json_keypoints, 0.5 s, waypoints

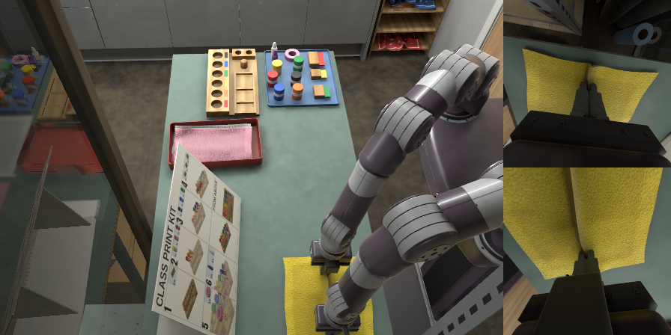R 385 120 18, 1 0 -100, 100 -4 0, 5. L 392 278 18, -1 0 -100, 100 -3 -1, 6. Base. Camera 593 577 1120, -2 -58 -81, -100 3 0
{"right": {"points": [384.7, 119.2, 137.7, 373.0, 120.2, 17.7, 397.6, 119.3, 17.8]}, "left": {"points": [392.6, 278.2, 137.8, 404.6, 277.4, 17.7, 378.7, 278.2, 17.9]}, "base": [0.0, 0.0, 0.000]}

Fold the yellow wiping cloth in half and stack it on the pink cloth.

{"right": {"points": [384.5, 117.9, 184.9, 374.7, 119.2, 64.9, 394.6, 118.4, 64.9]}, "left": {"points": [393.1, 277.7, 185.2, 400.9, 277.1, 65.0, 381.0, 277.8, 65.4]}, "base": [0.0, 0.4, 0.000]}
